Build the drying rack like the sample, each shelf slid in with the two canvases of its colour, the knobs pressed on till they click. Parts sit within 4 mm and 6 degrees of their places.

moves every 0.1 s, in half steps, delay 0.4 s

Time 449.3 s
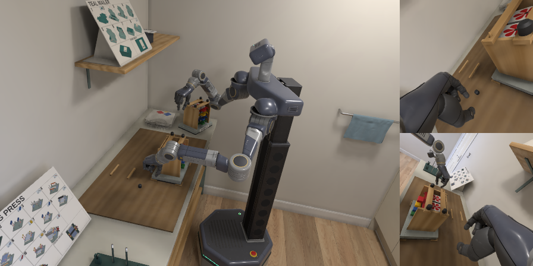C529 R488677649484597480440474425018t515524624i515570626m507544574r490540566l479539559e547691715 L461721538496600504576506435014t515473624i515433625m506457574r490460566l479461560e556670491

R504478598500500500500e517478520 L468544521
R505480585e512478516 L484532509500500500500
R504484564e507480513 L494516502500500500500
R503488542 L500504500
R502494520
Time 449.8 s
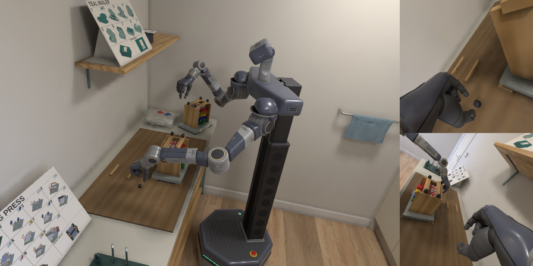C529 R488670681484596479441474424018t515524624i515570626m507544574r490540566l479539559e558686722 L444740549500600500575500433017t515476625i515430625m506457575r490460566l479461560e535675509

R504498505
hold
hold
hold
hold
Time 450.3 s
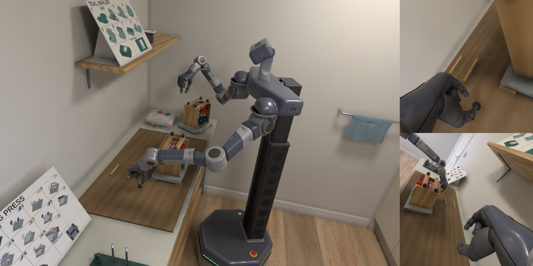C529 R489668692484597479441474424018t515524624i515570626m507544574r490540566l479539559e560683724 L443742550500600500575500433017t515476625i515430625m506457575r490460566l479461560e534675511

R502498496 L503498498
L502498496
R502500496 L502498496
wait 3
L503516500
L503532500
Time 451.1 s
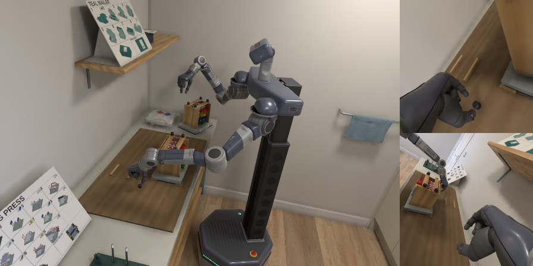C529 R489668691484597479441474424018t515524624i515570626m507544574r490540566l479539559e560683724 L443742549500600500575500433017t515476625i515430625m506457575r490460566l479461560e534675511

L503534500
L503528500t500494500i500504500
L503518500t500493500i500505500
L502512499t500493500i500505500
L503506498t500495500i500506500
Lt500495500i500505500
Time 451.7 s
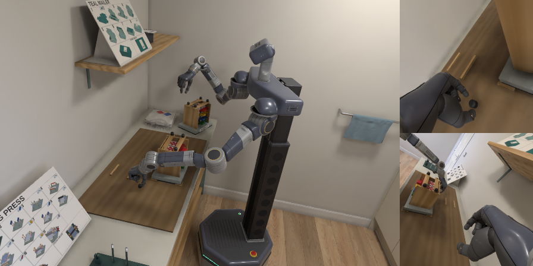C529 R489668691484597479441474424018t515524624i515570626m507544574r490540566l479539559e560683724 L443748549500600500575500433017t515476625i515431625m506457575r490460566l479461560e534679514

Lt500497500
Lt501493498i501507498m500500499r500500499l500500499
Lt502486495i503514495m500500497r500500497l500500497
Lt502481493i503519493l501500497
Lt502481493m500500497r500500497
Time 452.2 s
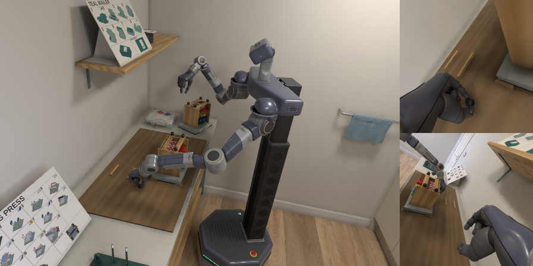C529 R489668691484597479441474424018t515524624i515570626m507544574r490540566l479539559e560683724 L443751549500600500575500433006t515468625i515437626m506457574r490460566l479461560e534680514

L502496499t502480493m500500497r500500497l501499497
L503490500m500500497r500500497
L503480500t502481493m500500497r500500497l500500498
L502472499m500500497r500500497l500500498
L502468499
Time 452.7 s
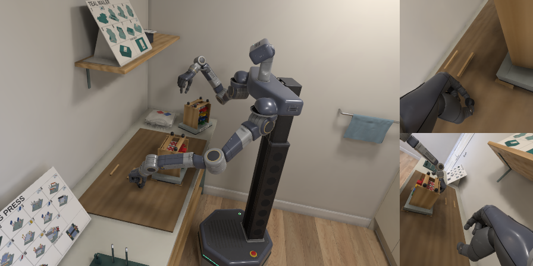C529 R489668691484597479441474424018t515524624i515570626m507544574r490540566l479539559e560683724 L443751549500600500575500433004t515467624i515439625m506457571r490460563l479461557e534680514

L503478498m500500497r500499498l500499498
hold
Li503518493m500500497r500499498
hold
L503496500m500499498r499499499l500499499
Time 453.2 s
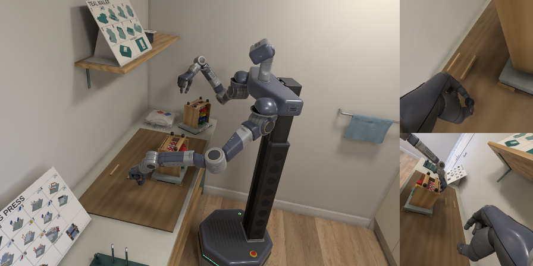C529 R489668691484597479441474424018t515524624i515570626m507544574r490540566l479539559e560683724 L443745549500600500575500434004t515466624i515439625m507456567r490460559l479460553e534678512

L508482504
L513462508e503478480
L522440516r500498499e506466471
L529424523e509460469
L533414525499500498500
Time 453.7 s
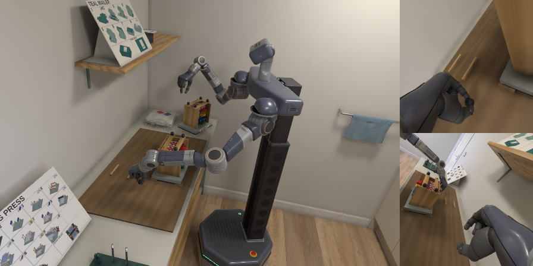C529 R489668691484597479441474424018t515524624i515570626m507544574r490540566l479539559e560683724 L443743550500600500575500433004t515466624i515439625m507455563r490459556l478459551e535677511

L533410525
L534408527499500498500
L534408527e503444480
L537410527
L540412531499500498500
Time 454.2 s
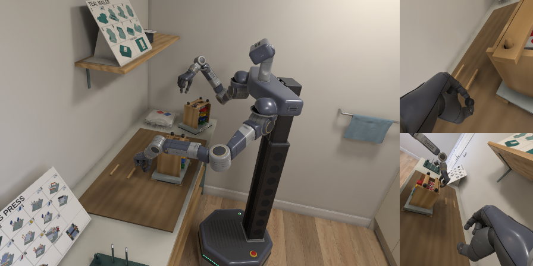C529 R489668691484597479441474424018t515524624i515570626m507544574r490540566l479539559e560683724 L450723556500600499575499434004t515466624i515439625m507455563r490457556l478459551e538666503

L542416534
Re497498500 L547426538e501452494
L551450540499500498500e502460496
L550476538e500476500
L536500529e498496501
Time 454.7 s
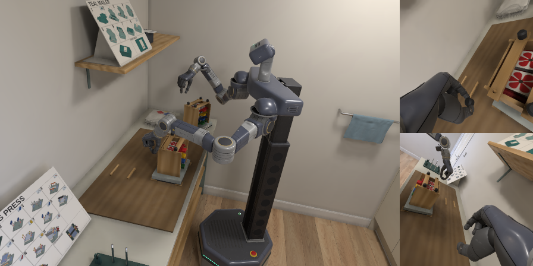C529 R489668691484597480441474424018t515524624i515570626m507544574r490540566l479539559e560683724 L459701563501600498575498434004t515466624i515439625m507455563r490457556l478459551e539655499

L522514516e498504501
L512514506500502497500
hold
hold
hold
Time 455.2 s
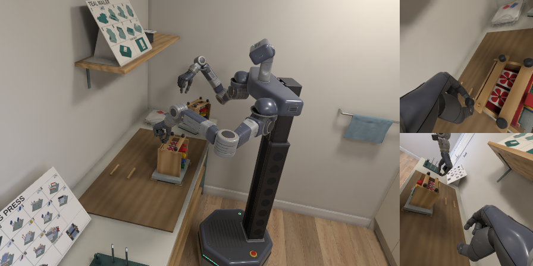C529 R489668691484597479441474424018t515524624i515570626m507544574r490540566l479539559e560683724 L470693573502600497575497434004t515466624i515439625m507455563r490457556l478459551e540646497

L503510498501500502500
L502522496
L502524496
L503518498
L502514499
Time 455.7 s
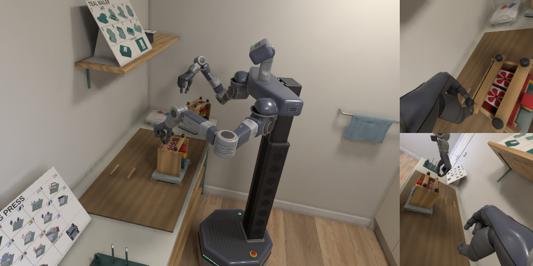C529 R489668691484597479441474424018t515524624i515570626m507544574r490540566l479539559e560683724 L471694573503600497574496433004t515466624i515439625m507455563r490457556l478459551e540647497

L503510500
L503506500
L502504499
hold
hold
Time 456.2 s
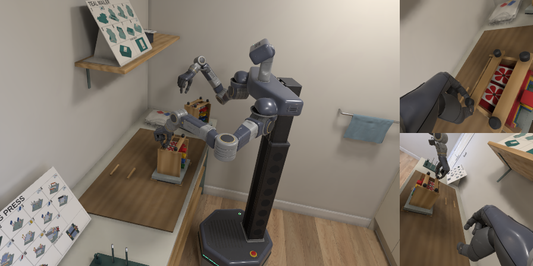C529 R489668691484597479441474424018t515524624i515570626m507544574r490540566l479539559e560683724 L471700573502600498574497433004t515466624i515439625m507455563r490457556l478459551e540650497

hold
Lt501490497i501509497
Lt501500500i500501500
Lt500502500i500499500
Lt500503500i500498500
Lt500503500i500497500
L504500499t500507500i500493500m500500502r500501502l500501501
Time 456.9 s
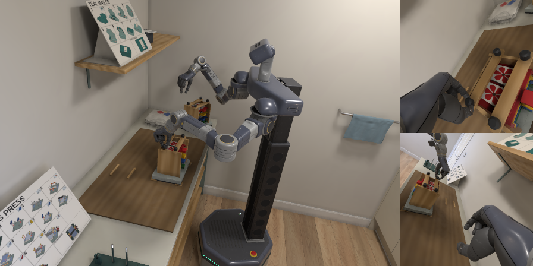C529 R489668691484597479441474424018t515524624i515570626m507544574r490540566l479539559e560683724 L471701573502600498574497433005t515467624i515438625m507455563r490457556l478459551e540651497

Lt500506500i500495500m500503504r500503503l501503503
Lm500502508r500501505l501502505
Lm500501507r500501503l500501503
Lm500499506r500499505l500500502
L502492499501500502500m500500502l500500502
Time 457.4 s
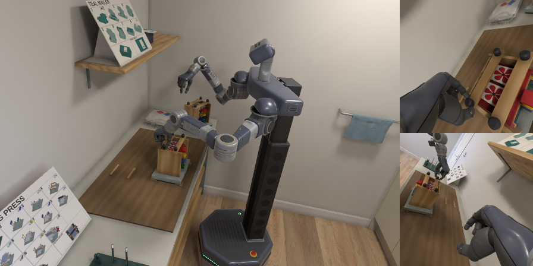C529 R489668691484597479441474424018t515524624i515570626m507544574r490540566l479539559e560683724 L471701573502600498574497433012t515472624i515434626m507455563r490457556l478459551e540651497

L500480500504500505500m499500502
L503472498504500505500m499499502r500500502l501500502e509488491
L510468493
L515472487r500501501l500500502
L518486484r500501501
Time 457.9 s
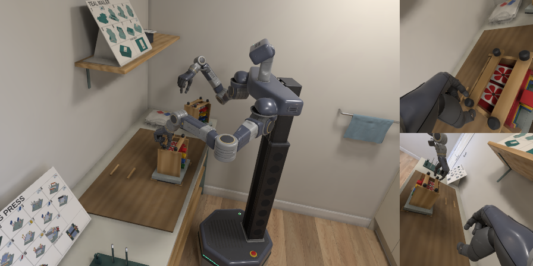C529 R489668691484597479441474424018t515524624i515570626m507544574r490540566l479539559e560683724 L471701573502600498574497433017t515476624i515430625m507457572r490459563l478461556e540651497

R503498498 L518500484503500500500l500500501
L513504488
L508506494
L503510498
L502512499
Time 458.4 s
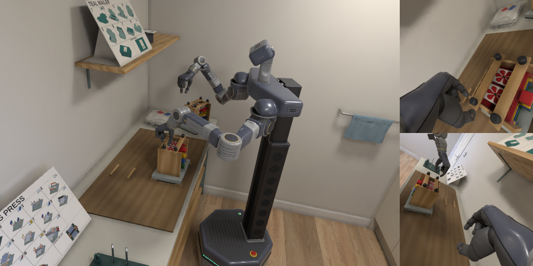C529 R489668691484597480441474424018t515524624i515570626m507544574r490540566l479539559e559684724 L473694571500600499574500433017t515476624i515430626m506456574r490459565l478461559e544648494

L502514499
L503516498
L502522496
L502526496
L503532493e498504504
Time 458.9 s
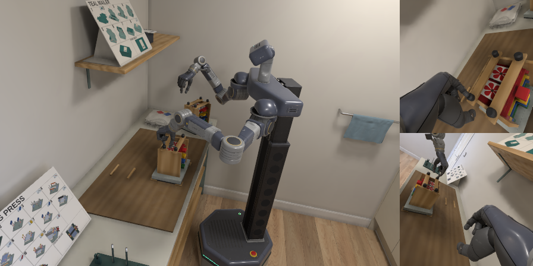C529 R489668691484597480441474424018t515524624i515570626m507544574r490540566l479539559e559684724 L475697570500600501574501433017t515476624i515430626m506456574r490459566l479461559e546650493

L504536492i499499501
hold
Li499497502
Li499496502
hold
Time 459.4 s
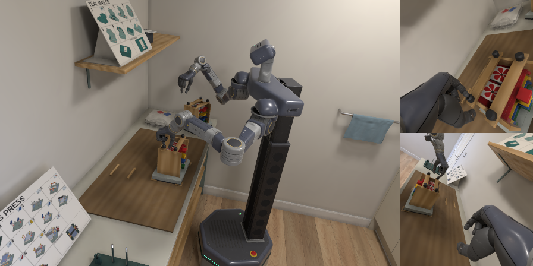C529 R489668692484596479441474424018t515524624i515570626m507544574r490540566l479539559e560683723 L474697570497600503574504433016t515476624i516432624m506456574r490459566l479461559e546652493

L506540491i499495502
L505550489i499494503
L505556489i499493503
L506556488i499491503
L506548488i499490503
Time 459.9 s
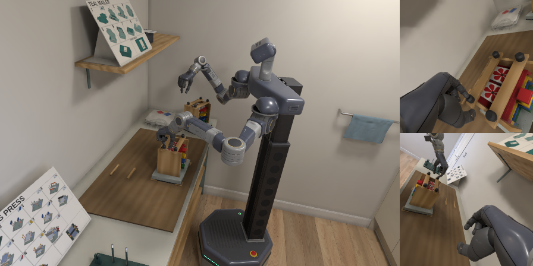C529 R489668692484597479441474424018t515524624i515570626m507544574r490540566l479539559e560683723 L474698570496600504574505433016t515476624i515434624m506456574r490459566l479461559e547652493

L506532488i499490503
L506518491i499490503
L504506495
L503498498i500493501
L503490498e492476503
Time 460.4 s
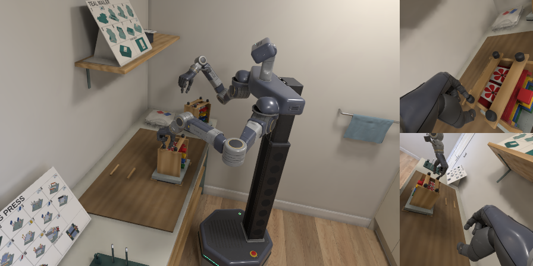C529 R490668692484596479441474424018t515524624i515570626m507544574r490540566l479539559e560683723 L474697570495600504574506433016t515476624i515433625m506456574r490459566l479461559e547653492

L503482500i500499500e494476502
L502484503i500503499e490490507
L496490508i500506498e485498511
L488496514i500506498e479496515
L485508513
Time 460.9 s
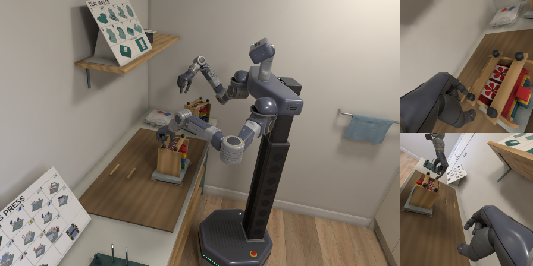C529 R488668691484597479441474424018t515524624i515570626m507544574r490540566l479539559e560683724 L474696569499600501574501433021t515476624i515424627m506456574r490459566l479461559e546650493

L487520512
L493528507
L500524503
L502518499t501495500i500504500
L503512498
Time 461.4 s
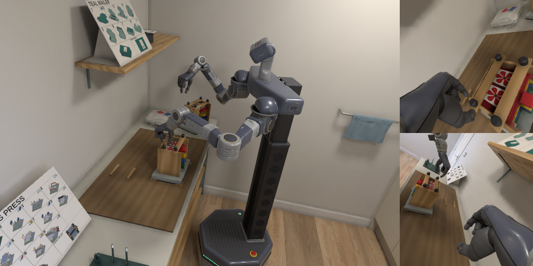C529 R489668691484597480441474424018t515524624i515570626m507544574r490540566l479539559e560683723 L472695572500600501574500433018t515476624i515431625m506456574r490459566l479461559e543649495

Lt500495500i499504500
Lt500496500i500504500
L502500499t500496500i500504500
Lt500496500i501505500
Lt500501500i500505500
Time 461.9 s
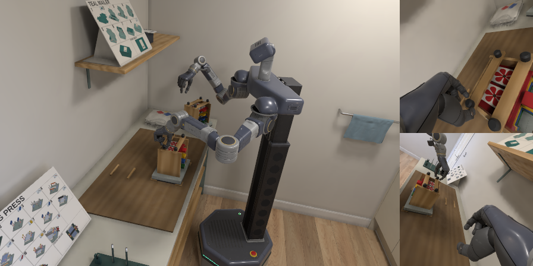C529 R489668691484597480441474424018t515524624i515570626m507544574r490540566l479539559e560683723 L471701573500600501574501433012t515472624i515434625m506456574r490459566l479461559e542652496

Lt500497499i500503499
Lt501489497i501509497m500500498r500500498l500499499
Lt502481494i503514495m500500497r500500497l501500497
Lt502480493i503516494l501499497
Li503517494m500500497r500500497
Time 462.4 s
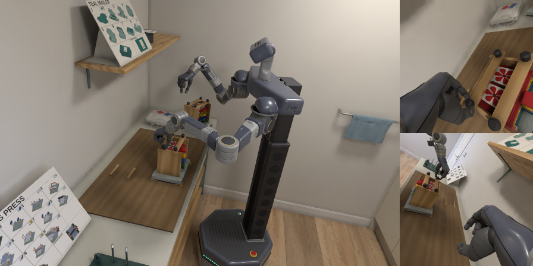C529 R489668691484597479441474424018t515524624i515570626m507544574r490540566l479539559e560683723 L471701573500600501574501433008t515470625i515438626m506456574r490459566l479461559e542652496

Lt502482494m500500497r500500497l501500498
Lm500500497l500500498
Lm500500497r500500497l500500498
L503498500
L503494500m500500497r500499497l500499498
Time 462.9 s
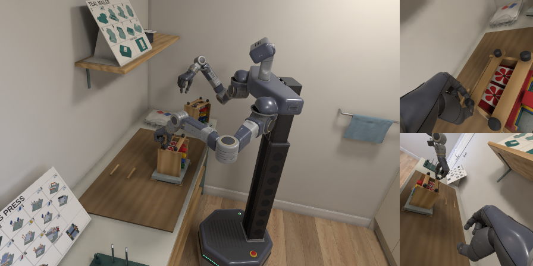C529 R489668691484597479441474424018t515524624i515570626m507544574r490540566l479539559e560683723 L471701573500600501574501433004t515467624i517439625m506456571r490459562l479460556e542652496

L503492500
Lt503482494m500500497l500499498
Lm500500497r499499498
hold
hold
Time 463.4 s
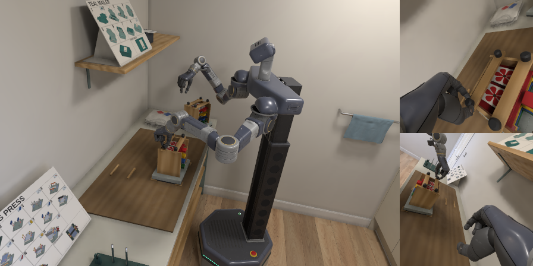C529 R489668691484597480441474424018t515524624i515570626m507544574r490540566l479539559e560683723 L471700573500600501574501433005t515467624i517439625m506456566r490459558l479459553e542652496

L503496498
L503494498
L502494499
hold
hold
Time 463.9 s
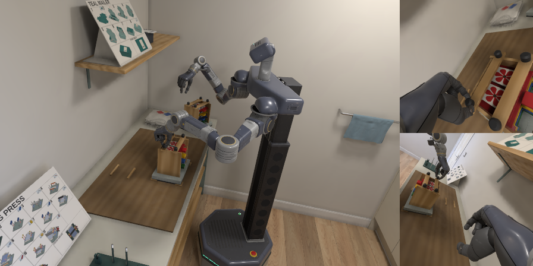C529 R489668691484597480441474424018t515524624i515570626m507544574r490540566l479539559e560683723 L471700573500600501574501433005t515467624i517439625m506456563r490458556l478459551e542652496

hold
L503488498
L503478498
L502472499e497478500
L503474500e497480502
L503482500
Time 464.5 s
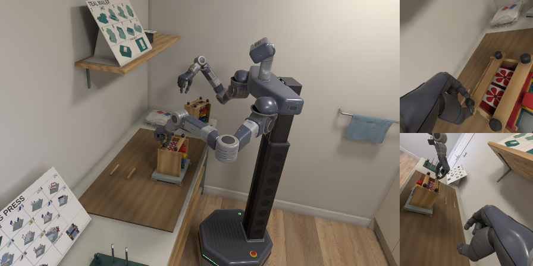C529 R489668691484597479441474424018t515524624i515570626m507544574r490540566l479539559e560683723 L471699573500600501574501433005t515467624i517439625m506456563r490458556l478459551e541651496

Lt504482494m500499500r500499500l500499499
hold
hold
L502502499
hold
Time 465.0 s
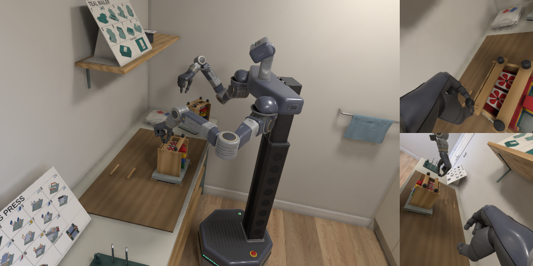C529 R489668691484597480441474424018t515524624i515570626m507544574r490540566l479539559e560682723 L471693573500600501574501433005t515467624i517439625m506456563r490458556l478459551e541647496

L503502498
hold
hold
hold
Re492504506 L500512497
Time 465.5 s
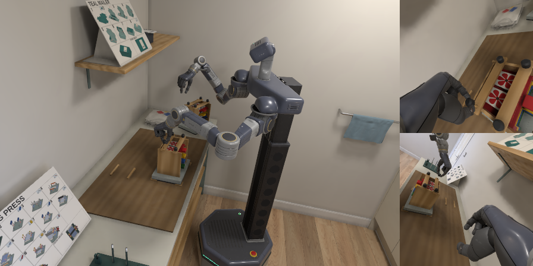C529 R489668691484597479441474424018t515524624i515570626m507544574r490540566l479539559e560683723 L471694573500600501574501433005t517467624i517439625m506455563r490457556l478458550e541648496

L501524494499500498500
L502522496
L502514499
L504514499
L504512499
L502508499
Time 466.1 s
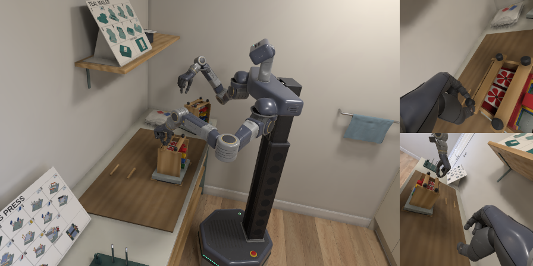C529 R489668691484597480441474424018t515524624i515570626m507544574r490540566l479539559e559683724 L471697573501600500574500433005t517467624i517439625m506455563r490457556l478458550e541651496

L502506499
hold
hold
hold
Lt501491497i500509497
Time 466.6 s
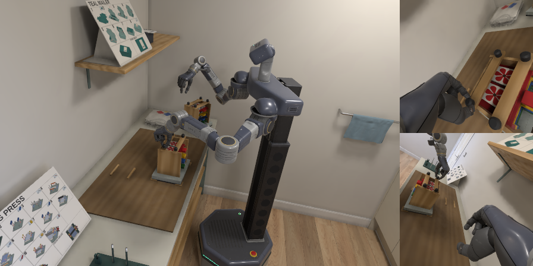C529 R489668691484597480441474424018t515524624i515570626m507544574r490540566l479539559e560683724 L471700573501600500574500433005t517467624i517439625m506455563r490457556l478458550e541653496

Lt500501500i500501500
Lt500502500i500499500
Lt500502500i501497500
Lt500503500i500496500
Lt500506500i500494500m500501503r500501502l500501501
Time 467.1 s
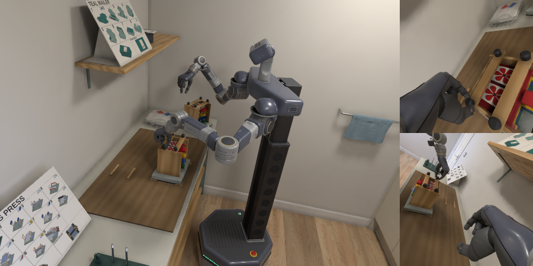C529 R489668691484597479441474424018t515524624i515570626m507544574r490540566l479539559e560683724 L471701573501600500574500433006t517467624i516438625m506455563r490457556l478458550e541653496

Lt499505500i499496500m500501507r500503503l501502505
Lm500502507r500502506l500501504
Li499499500m500500506r500501504l501501505
Lt499501500m500500505r500500503l501501504
L502492499m500500502r500500502
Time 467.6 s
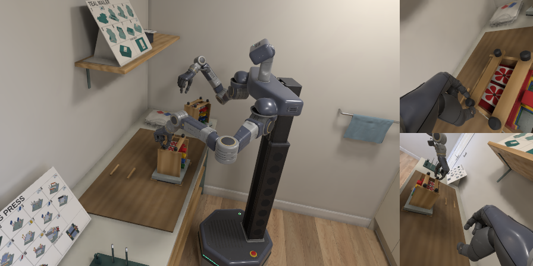C529 R489668691484597479441474424018t515524624i515570626m507544574r490540566l479539559e560683724 L471701573501600500574500433013t517472624i517433626m506455563r490458556l478458551e541653496

L503482500m500500502r500500502l500501502
L506474498r500500502l500500502
L511470495r500500502e507478493
L515474487r500500502e510482493
L520486483
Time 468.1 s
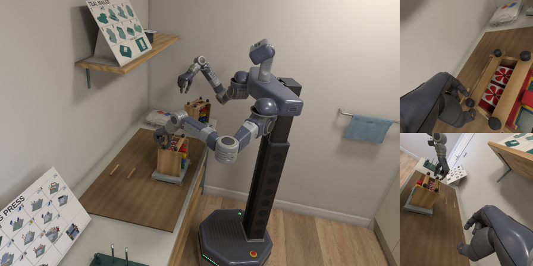C529 R489668691484597479441474424018t515524624i515570626m507544574r490540566l479539559e560683724 L471700573501600500574500433017t515475624i516431626m506457573r490460563l479461558e541653496

L518500484
L513506488
L508506494
L503510498
L502512499
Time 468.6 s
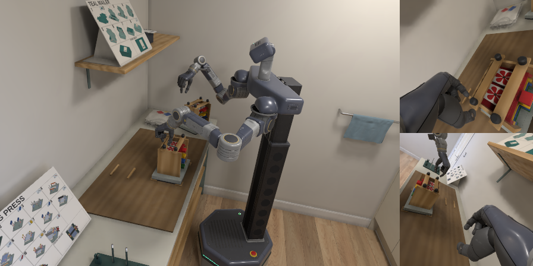C529 R489668691484597480441474424018t515524624i515570626m507544574r490540566l479539559e560683723 L473694571500600500574500433017t515476624i516431626m506457574r490460566l478461560e544649494

L502514499
L502516499
L502522496i499499500
L503528493
L503532493
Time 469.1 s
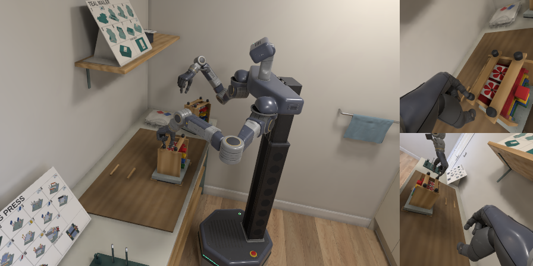C529 R489668691484597479441474424018t515524624i515570626m507544574r490540566l479539559e560683723 L475697569500600500574500433017t515476624i516431625m506457574r490460566l478461560e546651493

L504534492i499497501
L504534492
Li499495502
Li500494503
hold
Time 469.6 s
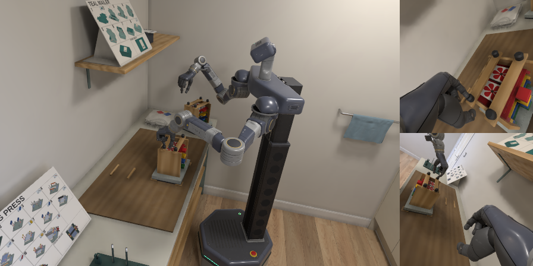C529 R489668692484597479441474424018t515524624i515570626m507544574r490540566l479539559e560683723 L474697570498600502574503433016t515476624i515433624m506457574r490460566l478461560e546653493

L506540491i499492503
L506550491
L505556489i499490503
L505556489i499489503
L505548489i499488503
L506532491i499487503
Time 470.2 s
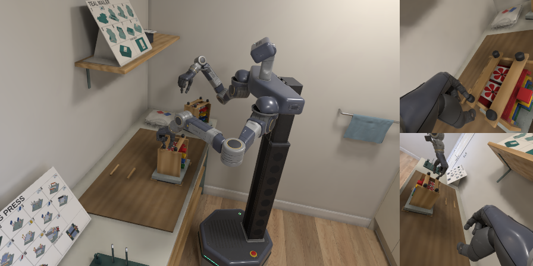C529 R490668692484597479441474424018t515524624i515570626m507544574r490540566l479539559e560683723 L474698570497600503574505433015t515476624i516435624m506457574r490460566l478461560e547654493

L505518494i499487503
L504504495i499488503
L503496498
L503488500i498491501e491480504
L501486502i499495500e492480503
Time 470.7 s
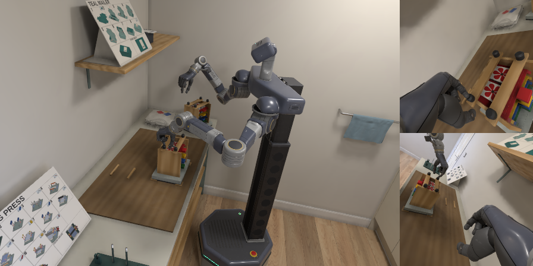C529 R490668692484596479441474424018t515524624i515570626m507544574r490540566l479539559e560683723 L474697570497600503574505433016t515476624i515433625m506457574r490460566l478461560e547654493

L501486502i500506498
L497490507i501509498
L489496513
L485506516i500504499
L487520512
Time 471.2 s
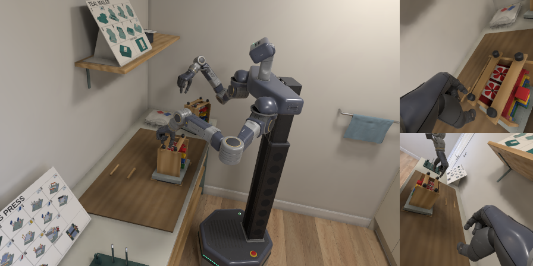C529 R489668691484597479441474424018t515524624i515570626m507544574r490540566l479539559e560683723 L474695569500600500574500433022t515476624i514421627m506457574r490460566l478461560e545650493

L493528507i500501500
L500526503
L502516499t500496500i500505500
L503510498
L503506498t500496500i500505500
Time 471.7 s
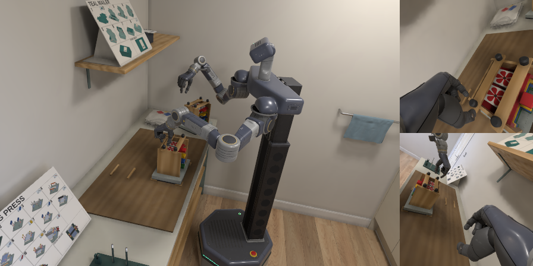C529 R489668691484597480441474424018t515524624i515570626m507544574r490540566l479539559e560683723 L471697573501600500574499433017t515476624i515430625m506457574r490460566l478461560e541652496

Lt500496500i500505500
L502500499t500496500i501505500
L502500499t500496500i501506500
Lt500496500i500501500
Lt500497499i500505498
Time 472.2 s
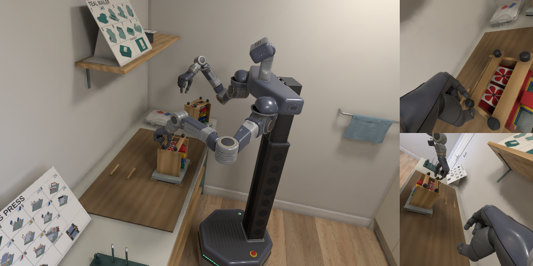C529 R489668691484597480441474424018t515524624i515570626m507544574r490540566l479539559e560683723 L471701573500600500574500433011t515472624i515435625m506457574r490460566l478461560e541654497

Lt501490497i502512496m500500498r500499498l501500498
Lt501484494i503518493m500500497r500500497
Lt501483494i503519493m500500497r500500497l501500497
Lt502482494m500500497r500500497
Lm500500497r500500497l500500498
Lm500500497r500500497l500500498
Lm500500497r500500497l500500498
